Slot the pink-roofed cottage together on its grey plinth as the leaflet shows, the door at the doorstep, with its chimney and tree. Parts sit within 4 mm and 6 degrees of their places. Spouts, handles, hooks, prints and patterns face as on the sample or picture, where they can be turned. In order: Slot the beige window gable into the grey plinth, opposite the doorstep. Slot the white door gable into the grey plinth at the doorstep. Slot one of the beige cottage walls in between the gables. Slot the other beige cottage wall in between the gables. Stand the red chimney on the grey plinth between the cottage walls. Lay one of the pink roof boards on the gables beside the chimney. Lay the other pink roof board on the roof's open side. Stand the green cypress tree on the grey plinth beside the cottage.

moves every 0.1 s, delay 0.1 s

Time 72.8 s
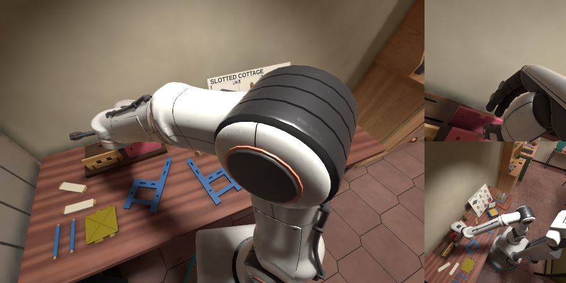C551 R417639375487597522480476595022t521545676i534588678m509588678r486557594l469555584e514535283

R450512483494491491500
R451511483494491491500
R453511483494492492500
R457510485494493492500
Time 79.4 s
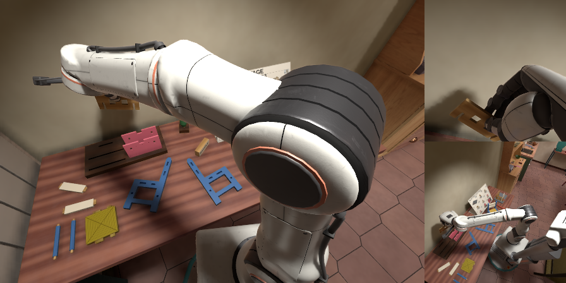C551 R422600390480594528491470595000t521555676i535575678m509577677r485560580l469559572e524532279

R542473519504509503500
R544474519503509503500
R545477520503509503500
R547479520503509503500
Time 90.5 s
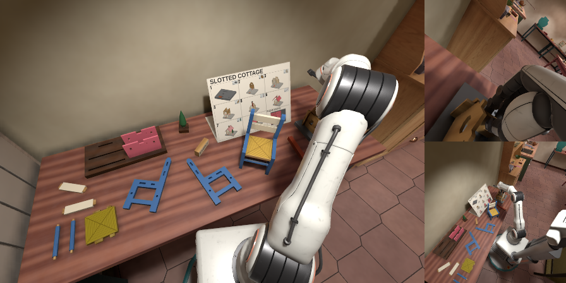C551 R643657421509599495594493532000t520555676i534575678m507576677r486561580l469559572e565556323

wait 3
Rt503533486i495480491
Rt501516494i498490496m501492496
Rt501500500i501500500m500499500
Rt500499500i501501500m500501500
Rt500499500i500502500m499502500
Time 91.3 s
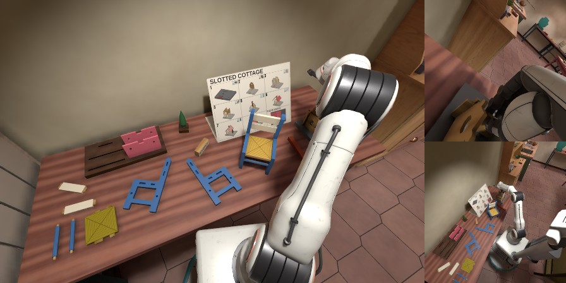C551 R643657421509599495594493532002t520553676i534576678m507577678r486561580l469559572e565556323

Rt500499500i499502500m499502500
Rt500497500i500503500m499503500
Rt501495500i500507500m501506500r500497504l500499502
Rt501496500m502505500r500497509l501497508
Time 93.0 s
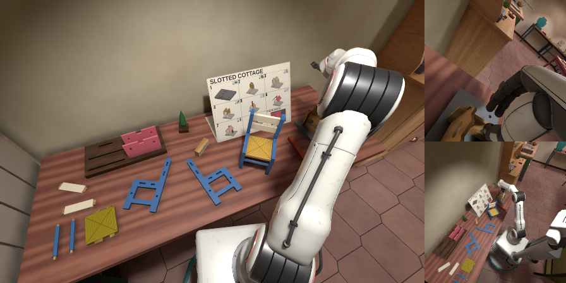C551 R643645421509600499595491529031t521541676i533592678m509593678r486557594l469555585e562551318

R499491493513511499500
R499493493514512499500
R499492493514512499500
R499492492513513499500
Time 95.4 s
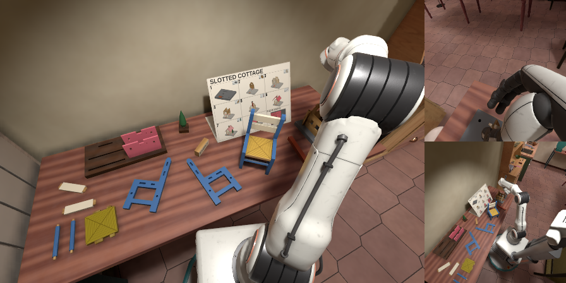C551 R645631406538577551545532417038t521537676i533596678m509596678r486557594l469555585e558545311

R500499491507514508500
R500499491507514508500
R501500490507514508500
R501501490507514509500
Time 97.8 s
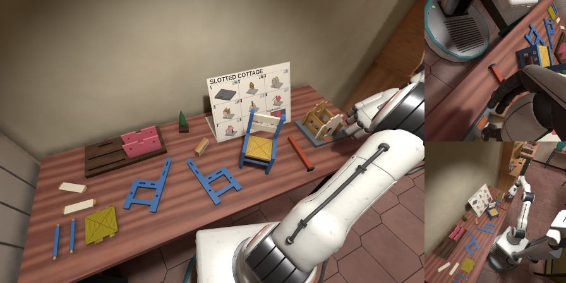C551 R647642382514591540410529466038t521537676i533596678m509596678r486557594l469555585e587559308

R501507493496507515500
R502507494496506514500
R501506496497505512500
R500504497498503508500
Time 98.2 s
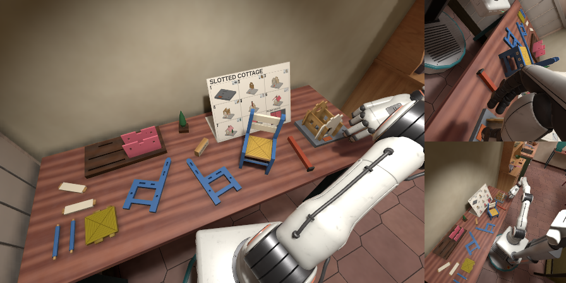C551 R647646379497594534403506475038t521537676i533596678m509596678r486557594l469555585e597570311

R499502497499502504500
R499500499499501502500
hold
hold
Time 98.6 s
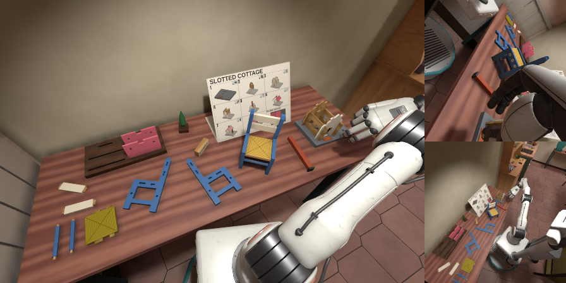C551 R647647379492594532403499477038t521537676i533596678m509596678r486557594l469555585e599574311

hold
B499504500
B496515500
B491529500
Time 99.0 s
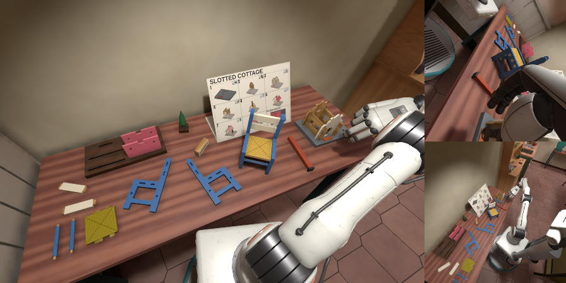C551 R646647378492594532403499477038t521537676i533596678m509596678r486557594l469555585e598574311

B487542500
B485551500
B484556500
B483556500
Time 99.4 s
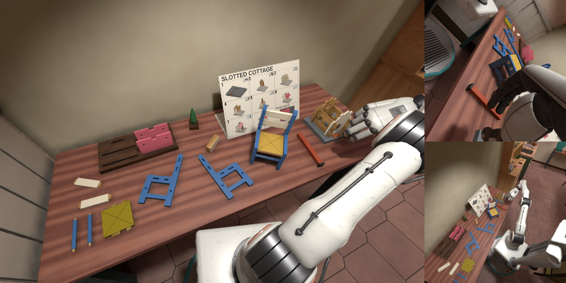C551 R646647379492594532403499477038t521537676i533596678m509596678r486557594l469555585e599573311

B485550500
B487542500
B491530500
B496515500
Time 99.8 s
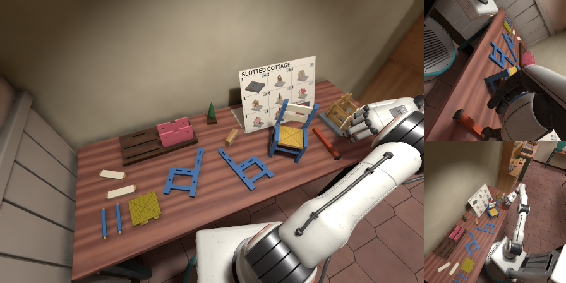C551 R647646379492594532403500477038t521537676i533596678m509596678r486557594l469555585e598573311

hold
hold
hold
hold
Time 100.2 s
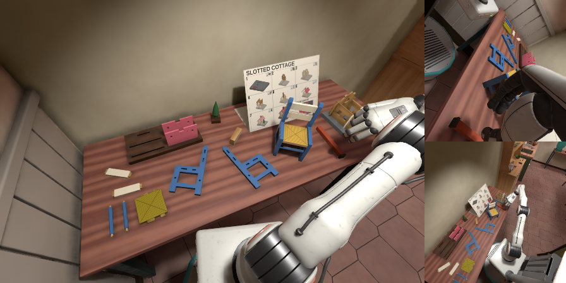C551 R647647379492594532403500477038t521537676i533596678m509596678r486557594l469555585e599574311

R498500499
R498507499500501500500
R498516499
R498524498
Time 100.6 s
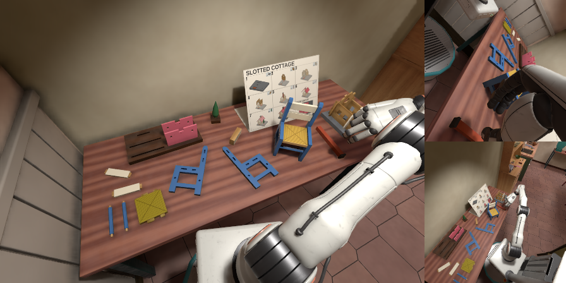C551 R647649379492595532402499478038t521537676i533596678m509596678r486557594l469555585e599574311

R498528498
R498524498
R498517498
R498508499
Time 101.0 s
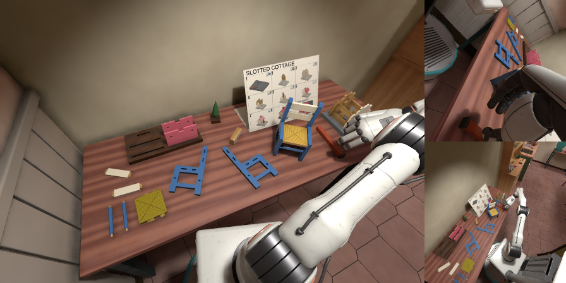C551 R646661378492595532402499478038t521537676i533596678m509596678r486557594l469555585e600575312

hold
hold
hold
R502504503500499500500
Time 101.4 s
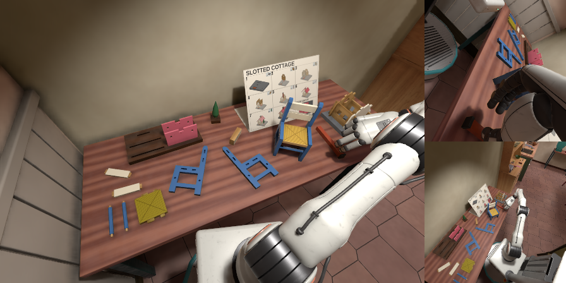C551 R646662378492595532402499478038t521537676i533596678m509596678r486557594l469555585e600575312

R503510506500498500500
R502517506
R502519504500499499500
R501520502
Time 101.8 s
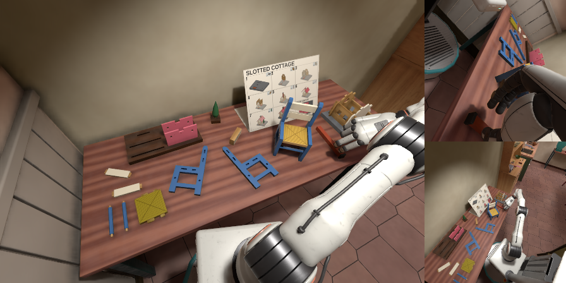C551 R647668381492595531403499476038t521537676i533596678m509596678r486557594l469555585e602582315

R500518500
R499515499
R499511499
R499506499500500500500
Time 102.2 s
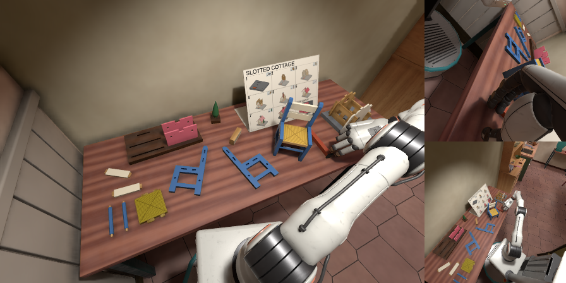C551 R647675381492595531403500476038t521537676i533596678m509596678r486557594l469555585e603584315

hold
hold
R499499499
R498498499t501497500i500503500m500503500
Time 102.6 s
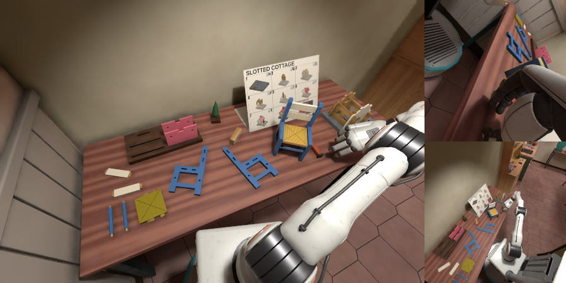C551 R647676381492595531403499476038t521537676i533596678m509596678r486557594l469555585e603585316

R495493499502498501500t501494500i500506500m500506500
R490487500504495502500m500506500
R485481500505493502500
R480478500506491503500
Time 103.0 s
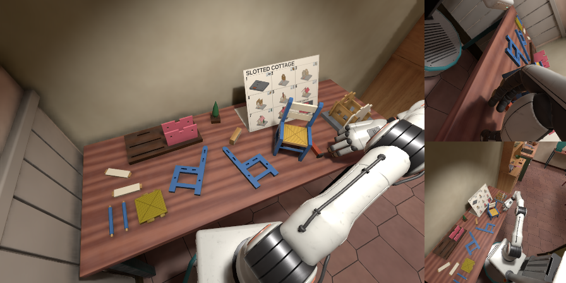C551 R642670381487592536405499468049t522531676i533602678m509602678r486557594l469555585e601581315

R478481499507489503500
R476486500508488504500
R474491501508488505500
R473495501508488505500
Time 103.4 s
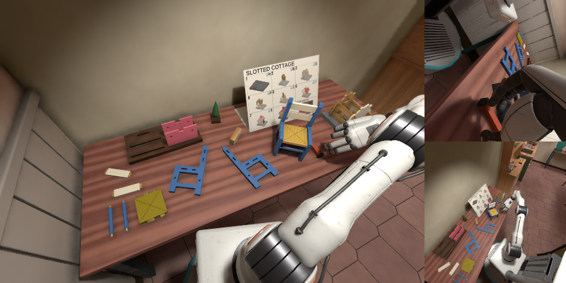C551 R631665382475586544412499452049t522531676i533602678m509602678r486557594l469555585e597574314

R475498500508488504500
R479498500507489504500
R484499500505492503500
R488499500503495502500
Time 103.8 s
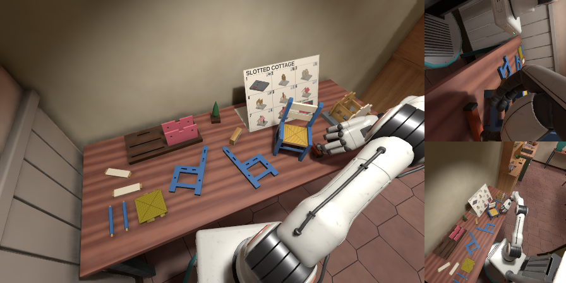C551 R623664382465580548420500440049t522531676i533602678m509602678r486557594l469555585e595571314

R493499500
R498499500500499501500
hold
hold
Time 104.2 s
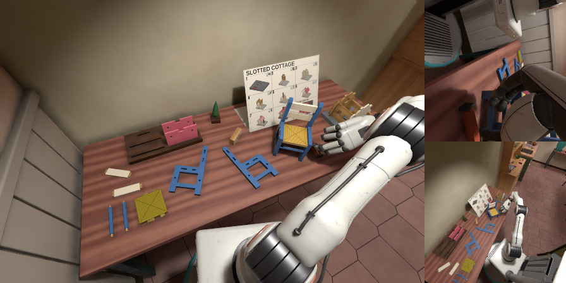C551 R622664383463580548421500439049t522531676i533602678m509602678r486557594l469555585e595572315

R500506499500499500500
R501513499500498500500
R501517500500498500500
R500516500500498499500
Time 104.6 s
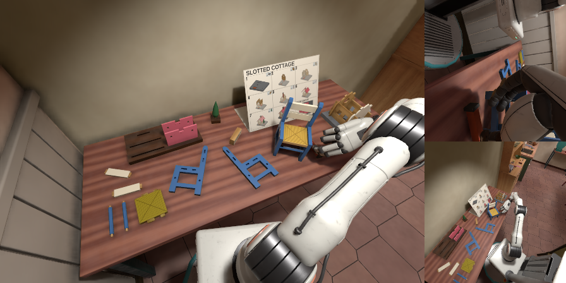C551 R623670383461580546422499437049t522531676i533602678m509602678r486557594l469555585e596575316

R499515500
R500512500
R504507500498502498500
R508501501496504497500
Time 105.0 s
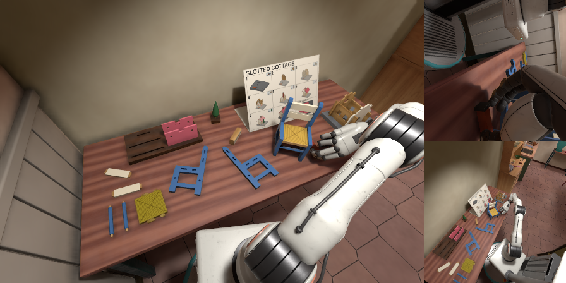C551 R624675383464581545422500438049t522531676i533602678m509602678r486557594l469555585e597578318

R510498502495505496500
R510498502494505495500
R510499503492506494500
R510499504491507494500
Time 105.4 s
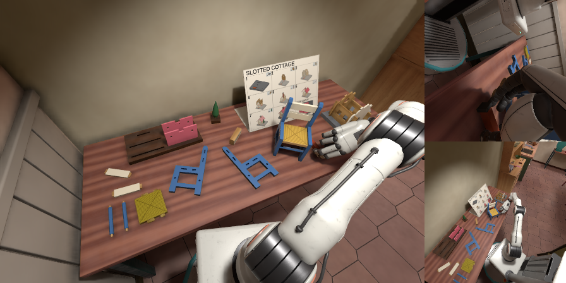C551 R629675384472587540417499444050t522531676i533602678m509602678r486557594l469555585e597579319

R509499504491508494500
R509499504491508494500
R507498504493506495500
R504499502495504497500t500503500i500496500m500497500
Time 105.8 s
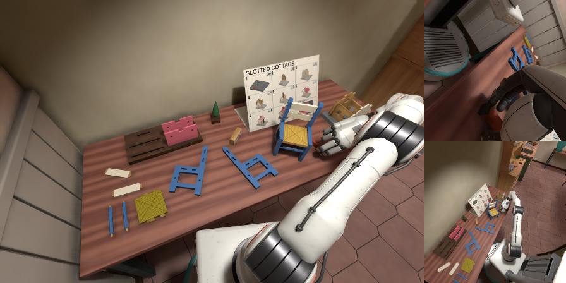C551 R633675386483594530412499453050t522531676i533602678m509602678r486557594l469555585e597582321

R499501499498502498500t500505500i500494500m500495500
R494502496
R492501495m500499500
R493500496500500500500t500512498i500494499m500495499r500501497l501500497
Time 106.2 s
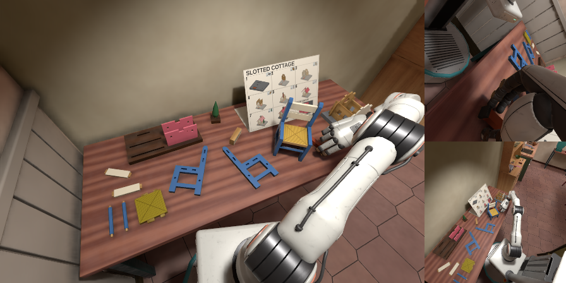C551 R632676385485595529411500454040t522536676i533596678m509598678r486557594l469555585e596580321

R495500497t500501500i500499500m500499500r500500499l501500500
Rt500508499i500496499m500495499r500500498l501500498
Rt500495501i500503500m500501500r500500502l500500501
R500498500m500501501l500500501
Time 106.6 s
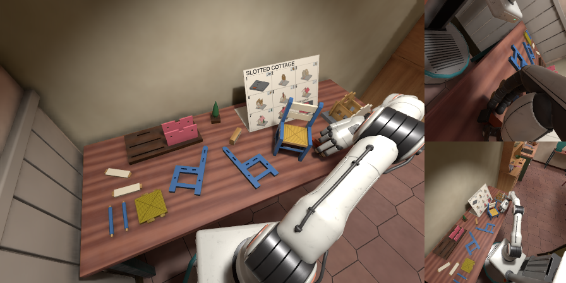C551 R631676384485595528411499454032t522541676i533594678m509595677r486557593l470555584e595579320

Rm500502501
hold
hold
Rt500499500
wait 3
R499500499
R499501499
